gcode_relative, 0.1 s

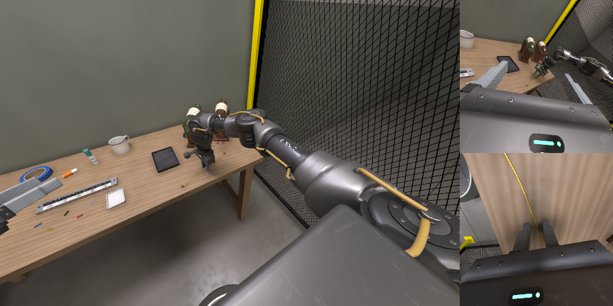R 667 -217 14, 7 1 -100, 98 18 7, 25. L 513 214 347, 62 -77 -15, -70 -63 33, 110. Camera 121 -42 629, 63 -38 -67, -51 -86 0

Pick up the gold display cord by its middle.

T1 G91 G1 X0.0 Y0.0 Z0.0 A0.0 B0.0 C0.0 S0.4
